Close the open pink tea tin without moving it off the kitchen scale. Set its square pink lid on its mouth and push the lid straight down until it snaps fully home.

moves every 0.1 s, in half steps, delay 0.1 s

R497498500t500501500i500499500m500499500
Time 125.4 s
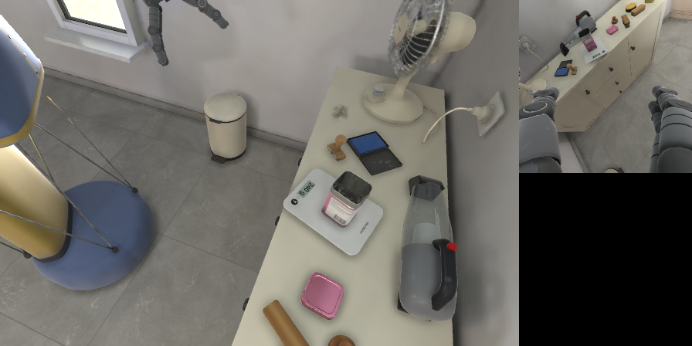C553 R454591429552566446415536462152t500408677i515590678m485590678e404449409

R500498493499498502500t500509500i500491500m500491500e493496502
R510500480499496502500t500512500i500488500m500488500e490492497
R523502457496492502500t500511500i500489500m500489500e505494476
R538506434494488505500t500509499i500490499m500490499e525496451
R549508416494484508500t500507500i500489500m500489500e534498433
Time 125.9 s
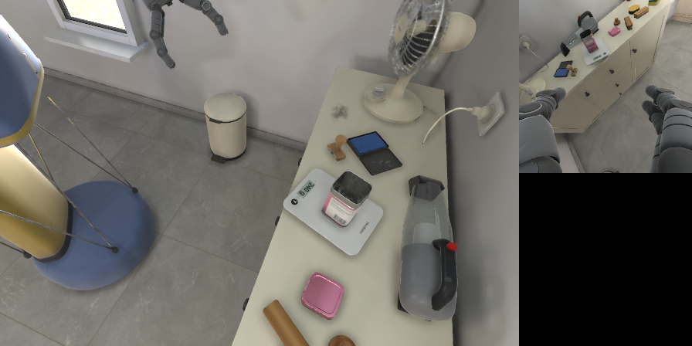C553 R459592421553566447416532456131t500422677i515576679m485576679e405447405

R552508409494484508500t500506500i500489500m500489500e537498422
R551508408491482508500t500506500i500496500m500496500e538500418
R552508409491482508500t500507500i500496500m500496500e536502417
R550508412492482507500t500507500i500496500m500496500e539508409
R550506415492484507500t500503501i500493500m500493500e556522387
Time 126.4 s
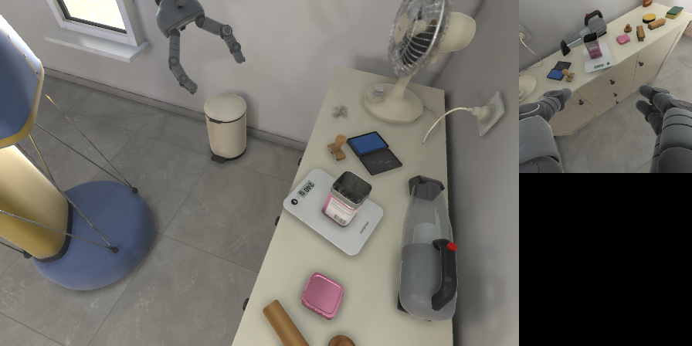C553 R474595397556566451422522442110t500432677i515565678m485565678e414447383

R549508416492484507500t500501500i500498500m500498500e572538364
R550508415492484507500e572550351
R549508416494484505500t500510500i500492500m500492500e561556348
R548506418492484504500t500502500i500501500m500501500e550560349
R548506418491484506500t500507500i500495500m500495500e539564351
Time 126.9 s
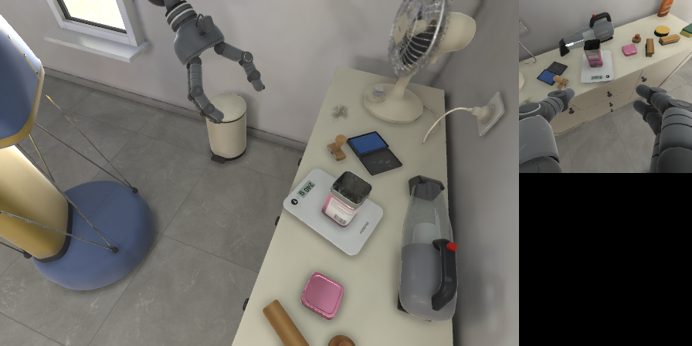C553 R488598375558568455430513430097t500439677i515559678m485559678e429459345

R549510416491484506500t500496499i500505500m500505500e527568349
R550514415492482507500t500497499e517574347
R551520413492482507500e510582349
R553522412491482506500e503588351
R553526412492484504500e494592357
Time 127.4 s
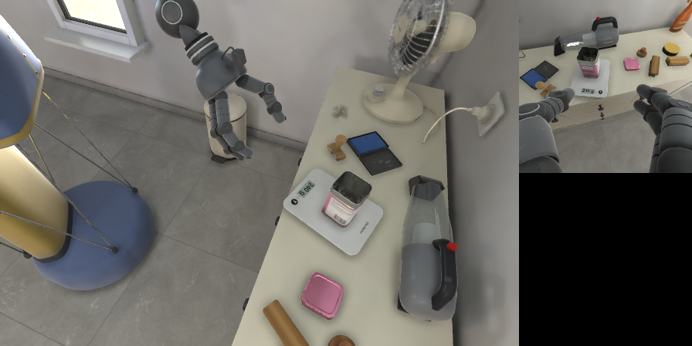C553 R502603352560569459441503419105t500435676i515563678m485563678e433477306

R551526413494484505500e483590364
R553526412492482507500e473590368
R553524412491482506500e465590378
R550524415492484504500e462590388
R547522422494484505500e461582402
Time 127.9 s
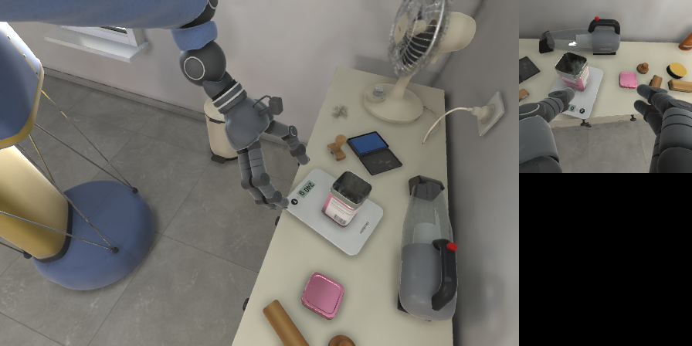C553 R516611328561570463454493412105t500435676i515563678m485563678e426499275

R538516441495488504500e468576420
R525508461496492502500e478572440
R512502484
R504496495500498497500
hold
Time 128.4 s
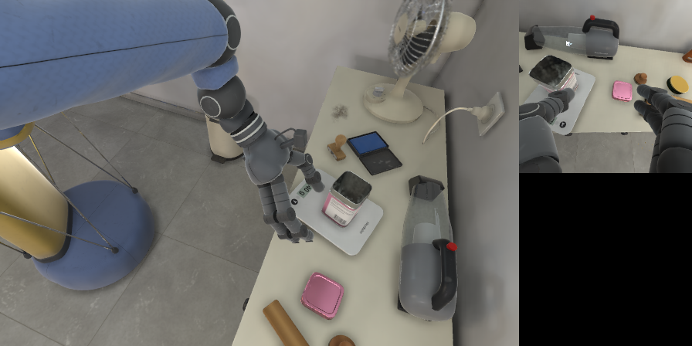C553 R523614318561571465460489409105t500435676i515563678m485563678e422511263

hold
hold
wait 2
R497494508
hold
R496494505
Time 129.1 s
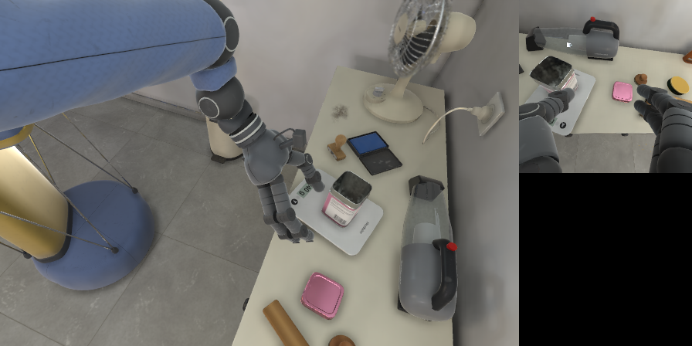C553 R522614319562570465460490409105t500435676i515563678m485563678e422511263

hold
hold
R500506493t500504500i500496500m500496500e498532483
R506518482t500509500e496556472
R512536464t500503500i500498500m500498500e488584456
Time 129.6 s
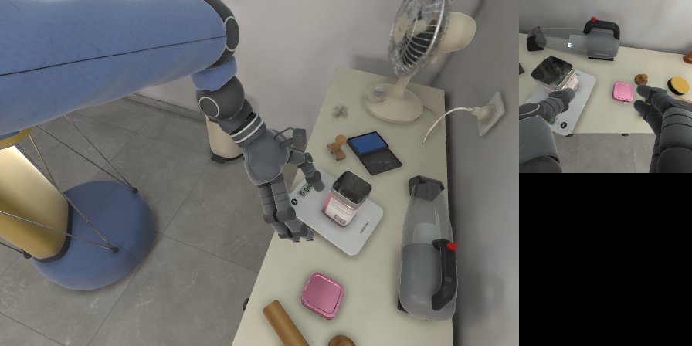C553 R523616317562570465460489409099t500439676i515561678m485561678e422516260

R516550452t500506500i500496500m500496500e479586451
R518560441t500514500i500489500m500489500e474568458
R521560440t500501500i500497500m500497500
R521560440t500494500i500503500m500503500
R521560440i500506500m500506500
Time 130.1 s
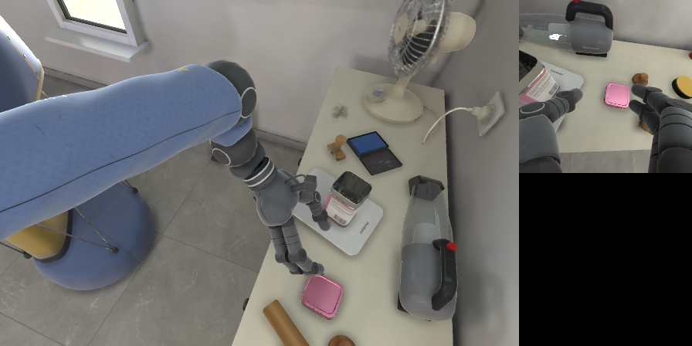C553 R529632303561571464460489409089t500445677i515556678m485556678e417532251

R521560440e471564465
R519556446e470566467
R513544457e473560472
R508526473e482544481
R501510488e487530487
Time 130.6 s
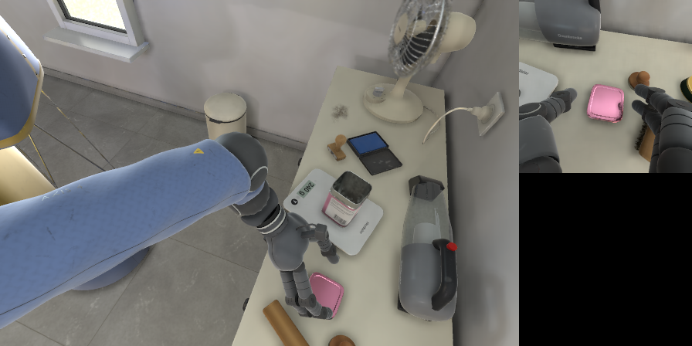C553 R534645290561571464460489409097t500439677i515559678m485559678e411545245

Re492514494
hold
hold
R499496502
hold
R497496500
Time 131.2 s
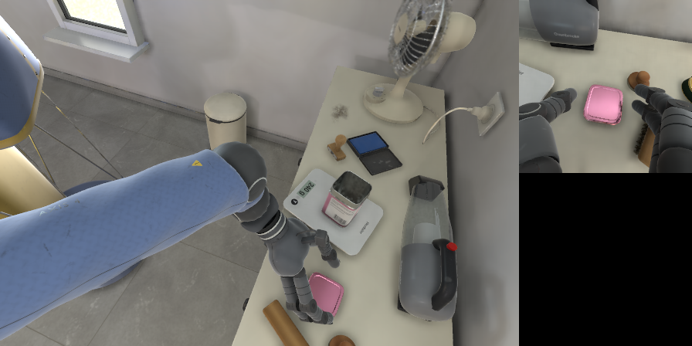C553 R534645289562570465460489409097t500439677i515559678m485559678e410546244

R497496500
hold
hold
R499500502t500504500i500499500m500499500
R499506502t500514500i500492500m500492500
R498516499t500504500i500498500m500498500e501518498
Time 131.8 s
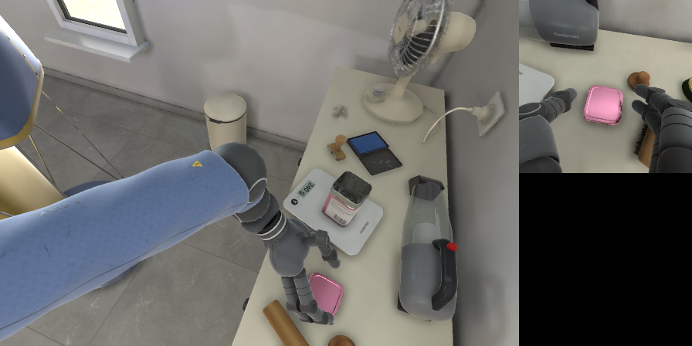C553 R534646289562570465460489409095t500441677i515559678m485559678e411547244

R498522499t500513500i500490500m500490500e500526497
R498526499t500495500i500501500m500501500e504524498
R499522502e506518499
R499516502t500492500e503512500
R499510502e498514499
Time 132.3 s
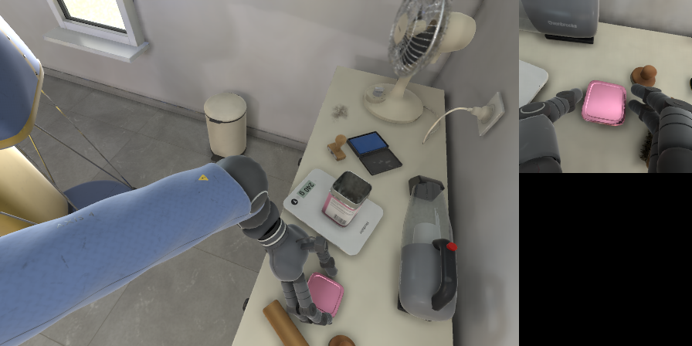C553 R534652289561570464460489409087t500445677i515555678m485555678e411551244

hold
R497500500502502501500
Rt500498500
Rt500504500i500496500m500496500
Rt500511500i500489500m500489500
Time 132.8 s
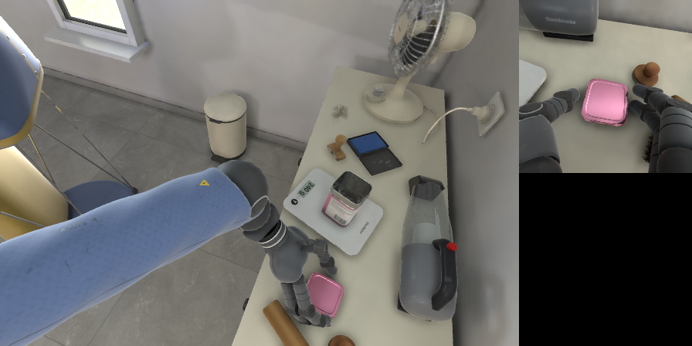C553 R534653289561571465459490409089t500444677i515556678m485556678e411552244

Ri500489500m500489500
Rt500505500i500497500m500496500
Rt500514498i500490499m500486499
Rt500524495i500483497m500478497
Rt500527494i500481496m500474496
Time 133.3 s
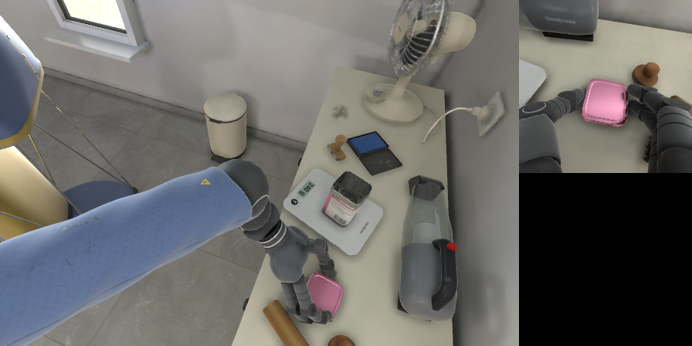C553 R534653289561571464459490409071t500454676i515543678m485552678e412552244

Rt500528493i500483496m500469495
Rt500523495i500492499m500472496
Rt500516497i500501501m500476497
Rt500510499i500509503m500480499
Rt500505500i500512503m500484499
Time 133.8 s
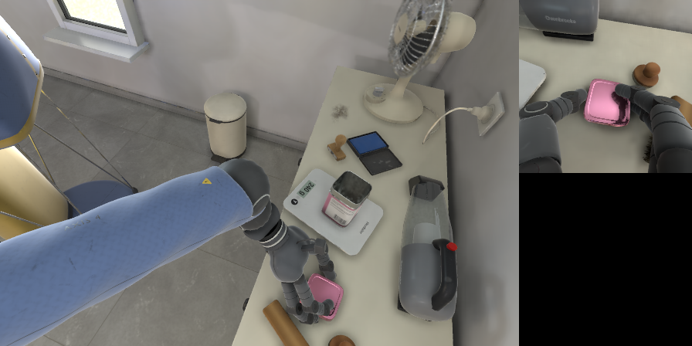C553 R534654289561571464459489409061t500457676i515527675m485554678e412552244

R496490502t500504500i500511502m500486499
R496476502t500503500i500508501
R496454505t500505499i500503500m500485499
R496434509498502499500t500510499i500498500m500483499
R493416520498506499500t500517497i500493499m500479498
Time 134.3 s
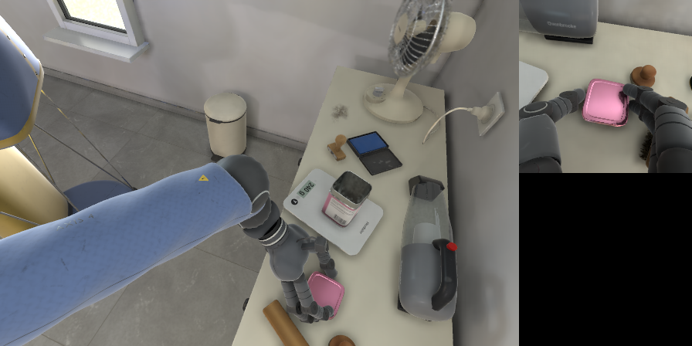C553 R534648289561571464459490409069t500453677i515539678m485551678e410551244

R492406527500508500500t500522496i500489498m500476497
R492398534500510500500t500521496i500492498m500477497e527462523
R490400533499510502500t500516497i500498499m500479498
R490420533497510500500t500511498i500504501m500482498
R490450530499508502500t500507499i500507502m500484499
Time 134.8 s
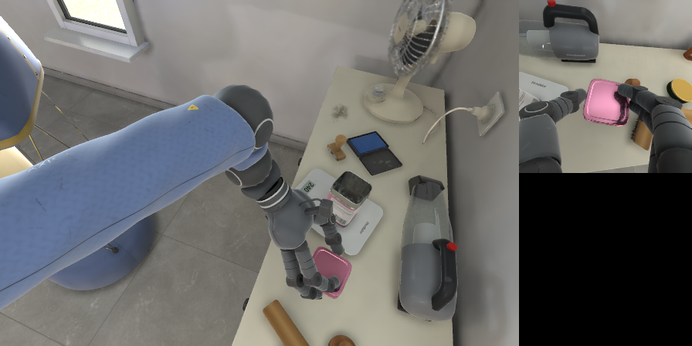C553 R532625296559571461453490412063t500456677i515530676m485553678e416542248

R492464530499506502500t500505499i500508501m500486499e529470528
R491468528499506502500m500487499e525456527
R487470540500506500500t500507499i500503500m500484499e531428542
R481476558500508500500t500513498i500497499m500481498e541408559
R477480573497508500500t500519497i500492499m500477497e550398579
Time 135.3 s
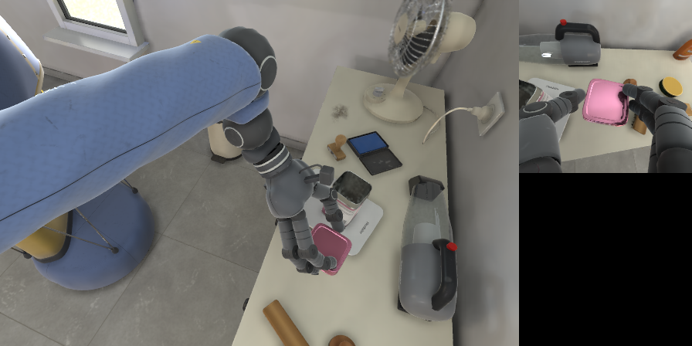C553 R530617304557571458449490415068t500454676i515538677m485552678e424527258

R472486587499510502500t500520496i500491498m500476496e557396597
R469490592499510502500t500518497i500495499m500477497e557400609
R468490594500510503500t500514498i500501500m500480498e555410615
R471492591500510503500t500510499i500505502m500483499e550422616
R477492573502508501500t500507499i500507502m500485499e534438597
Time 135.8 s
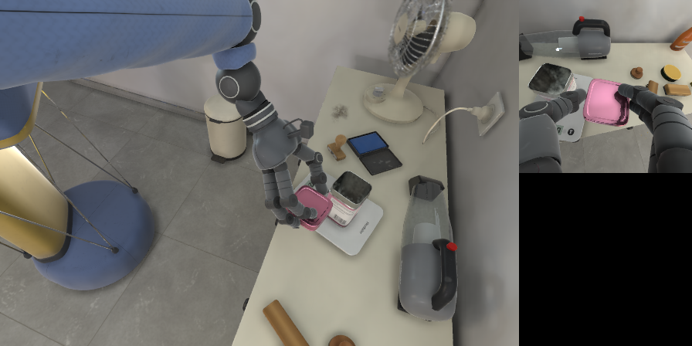C553 R523614327553570453442490419064t500456676i515531676m485553678e437501286

R482494549500506500500t500506499i500506501m500486499e523464565
R489494524t500507499e511488529
Rt500510499i500500499m500482499
Rt500515498i500495499m500479498
Rt500517497i500493499m500477497
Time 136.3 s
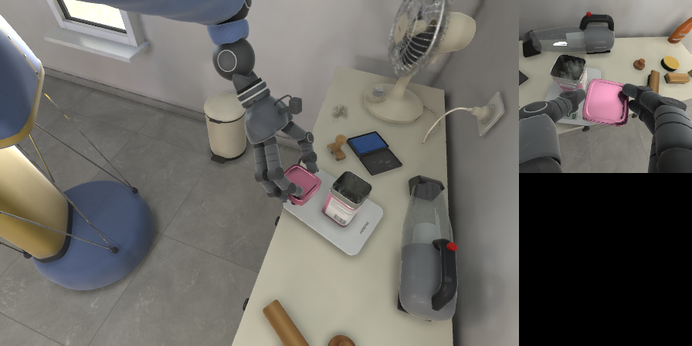C553 R520614335551570451439490421067t500454677i515537677m485552679e440496296

R500496503i500495499m500478497
R511496506t500515498i500499500m500481498
R527498508500500497500t500512498i500502500m500482498
R553500510500500493500t500509499i500504501m500484499
R576504513501500488500t500508499i500505501m500485499
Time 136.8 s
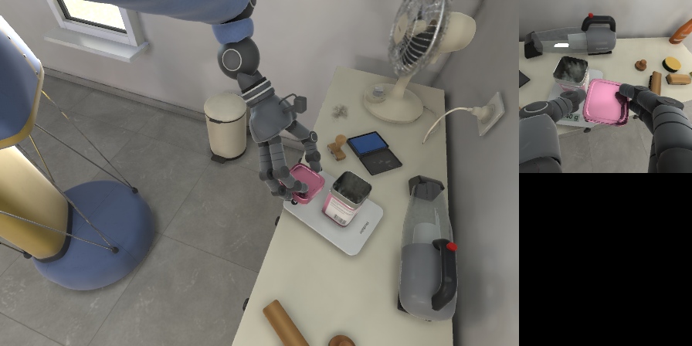C553 R524614337552570451439490421065t500455677i515533676m485553678e442497298

R588504517500500487500t500507499e530522536
R589504518500500487500t500509498i500502500m500483498e531520539
R576506516500500487500t500512498i500498500m500481498e527522533
R556512510500500490500t500515497i500496499m500479497
R532512504500498493500
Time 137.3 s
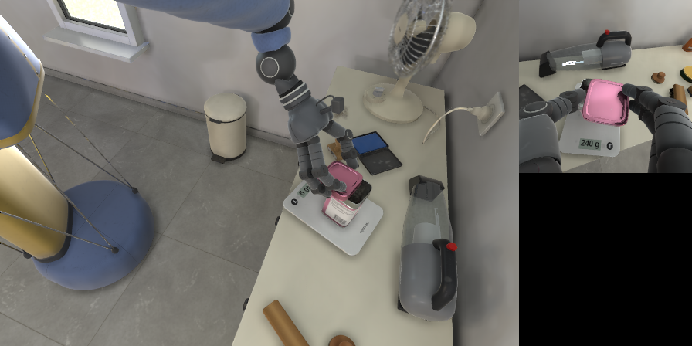C553 R546616340558565450437496422067t500455676i515536677m485552678e449502308

R516508502m500481498
R506506499t500513498i500500501m500482498
R503508502t500511499i500501501
R503508502i500502501m500483499
R506504502t500510499i500502500m500484499
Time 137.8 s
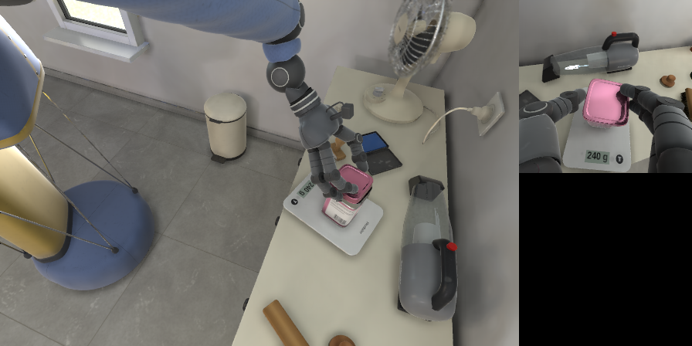C553 R550619340560564451438498422066t500455676i515534677m485552678e450504309

R509498502t500509499i500502500
R510496503i500502500e508522493
R509498502499500504500t500510499i500501500m500483499e509530489
R506500499499500512500t500511498i500499499m500481498e509530492
R504502501501500516500t500512498
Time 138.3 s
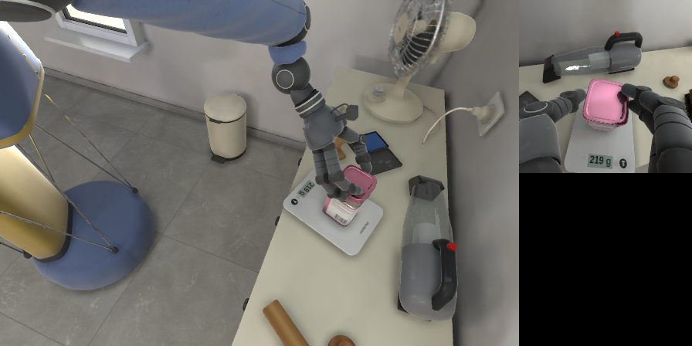C553 R553620340558565451438496422067t500455677i515536677m485552678e451508308

R503502502501500516500i500498500m500481498
R499504502500500513500
R496506502m500482498
R496508502i500501500m500483498
R496508502500500500500t500511498
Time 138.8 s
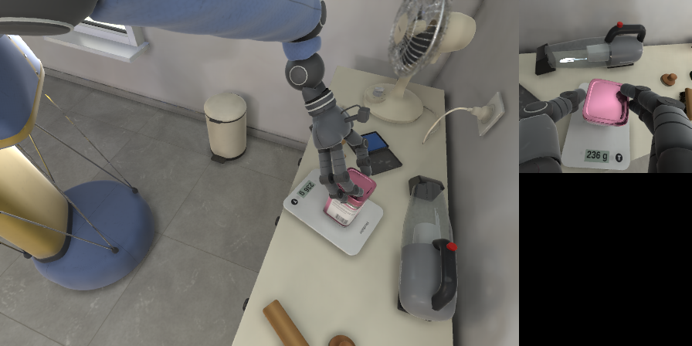C553 R554623340551571451439490422066t500455677i515534677m485552678e452509309

R496506502t500510499m500484499
R496504502i500501500
R497502500
R497502500t500511498m500481498
Ri500499500
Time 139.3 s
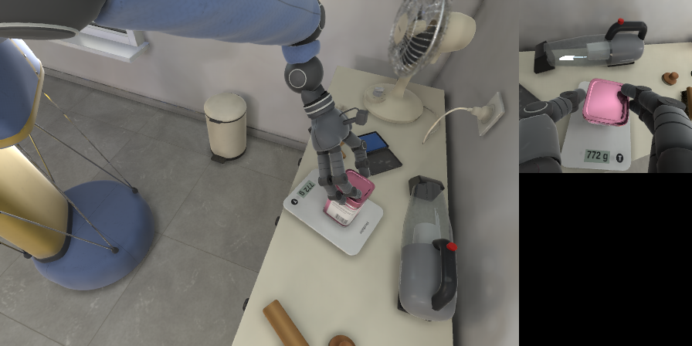C553 R553624340551571451439490422066t500455677i515535677m485552678e453510309

Rt500512498
R497502500m500483498
R497506500
R497512500t500510499i500501500
R497516500
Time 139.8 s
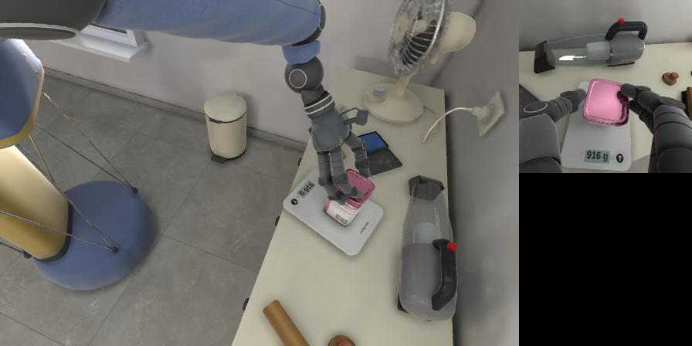C553 R554624340551571451439490422066t500455676i515535677m485553678e453510309

R496520499t500508499m500484499
R496524499t500509499i500502500
R497528500
R496532499t500511499i500500501m500483500
R496536499t500512498i500499501m500482499
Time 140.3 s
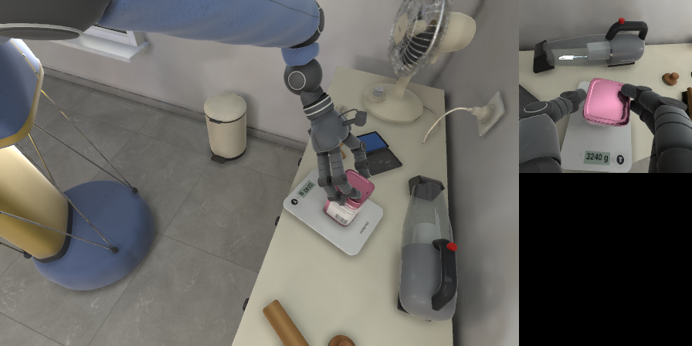C553 R554625340551569450439488422066t500456676i515536676m485554678e454511311

R496536499m500481499
Ri500498501
Rt500512498m500480499
Ri500497501m500479499
Rt500512498i500496501
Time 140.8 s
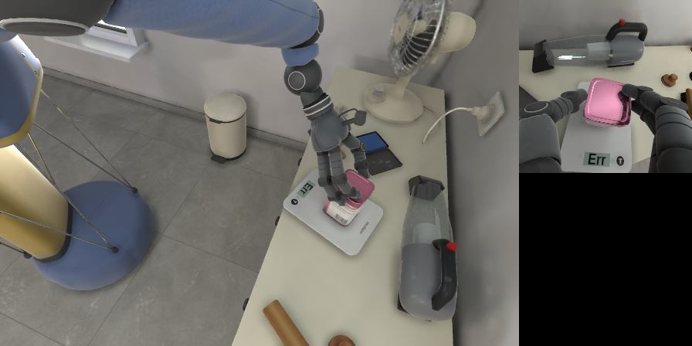C553 R554625341551569448439487422066t500457676i515537676m485554678e455512312

R494526498502500494500
R491518498496500489500
R492506501494500488500
R493496500494500488500t500510499i500498500m500483500
R493494500t500504499i500500499m500494500
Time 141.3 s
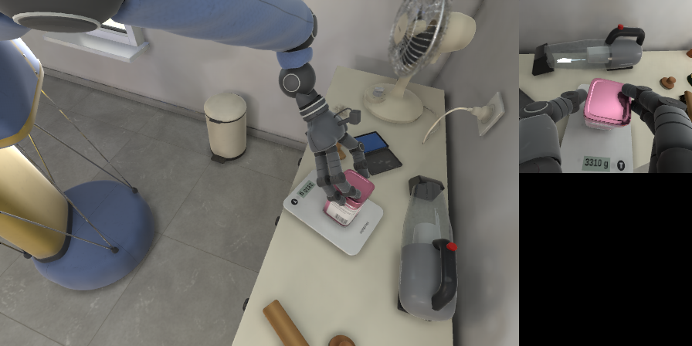C553 R554625341556562445438487423065t500457676i515535677m485554678e456511315

Rt500499500i500503500m500501500
Rt500498500i500505500m500502500
Rt500498500i500505500m500503500
Rt500497500i500506500m500504500
Rt500486500i500517501m500510500
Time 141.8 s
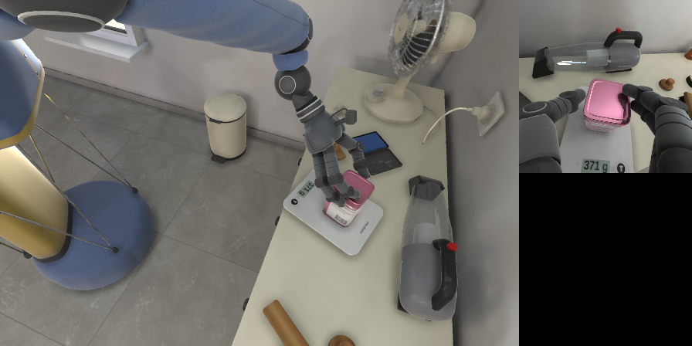C553 R553625340557561445438488423071t500454676i515539677m485557678e455511315

Ri500517501m500508500
Rt500490500i500514501m500503500
Rm500497500
Rt500496500i500506500m500498500
R496486502t500490500i500511500m500505500
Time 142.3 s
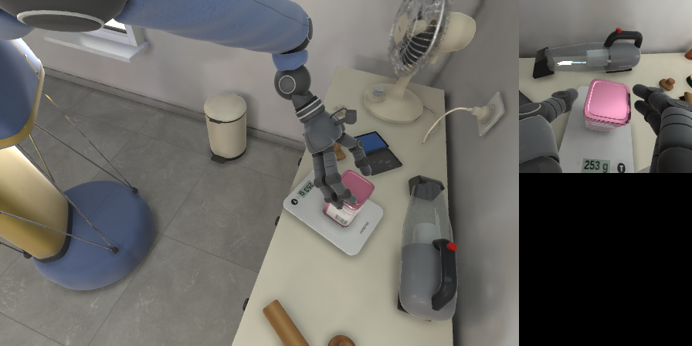C553 R553625341557561445438488423096t500441676i515557678m485563678e455511315

R493472502m500505500
R483452502
R472438501498502499500e484468491
R451438498e478464483
R432446493e471458478
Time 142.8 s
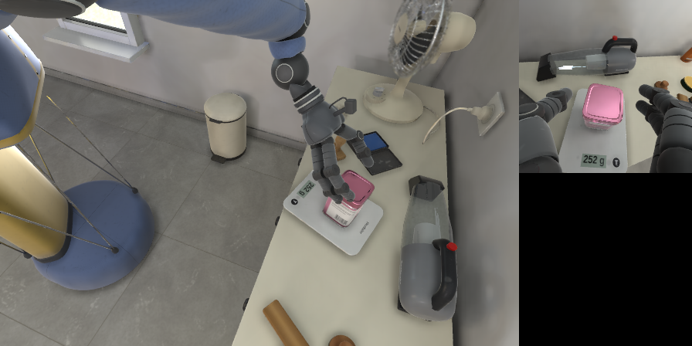C553 R549615341557560444438488423113t500431676i515567678m485567678e451504312

R415460486e466448479
R412466483e466440489
R427476487e472450497
R450484492e482470497
R475492496e492490497
